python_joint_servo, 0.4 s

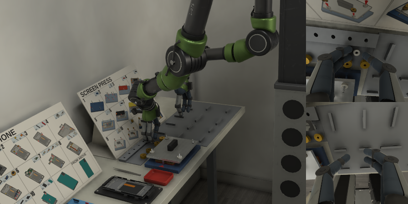R joints 6 -8 89 40 -88 79, 399 -183 894, 0 0 -100, 2 -100 0, 32, tips 0 -25 145, 12 24 147, -12 24 146. L joints -25 16 48 46 -54 91, 472 -29 824, 0 0 -100, 1 -100 0, 23, tips 0 21 145, 12 -20 147, -12 -19 146. Torso joints 843. Base. Camera -354 1346 1599, 47 -80 -36, -87 -48 -8
right.servo_j([0.103, -0.132, 1.548, 0.695, -1.531, 1.378])
right.gripper.move(0.032)
right.move_thumb(0.000, -0.025, 0.145)
right.move_index(0.012, 0.024, 0.147)
right.move_middle(-0.012, 0.024, 0.146)
left.servo_j([-0.431, 0.279, 0.830, 0.797, -0.942, 1.582])
left.gripper.move(0.023)
left.move_thumb(0.000, 0.021, 0.145)
left.move_index(0.012, -0.020, 0.147)
left.move_middle(-0.012, -0.019, 0.146)
torso.move(0.843)
base.move(0.000, 0.000, 0.000)

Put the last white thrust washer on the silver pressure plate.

left.servo_j([-0.431, 0.281, 0.824, 0.798, -0.940, 1.579])
left.gripper.move(0.013)
left.move_thumb(0.000, 0.016, 0.145)
left.move_index(0.012, -0.015, 0.147)
left.move_middle(-0.012, -0.015, 0.146)
